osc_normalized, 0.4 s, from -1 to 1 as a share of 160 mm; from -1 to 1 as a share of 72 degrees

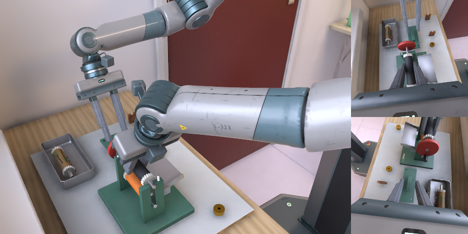R 604 -347 855, -2 48 -88, 100 4 0, 40. L 635 -161 900, 2 -49 -87, -100 -3 0, 27. Base. Camera 853 365 1428, -43 -69 -58, -84 53 -1

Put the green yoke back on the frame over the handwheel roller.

[0.000, 0.000, 0.000, 0.000, 0.000, 0.000, 0.37, 0.000, 0.001, -0.056, 0.000, 0.000, 0.000, 1.00, 0.000, 0.000, 0.000]
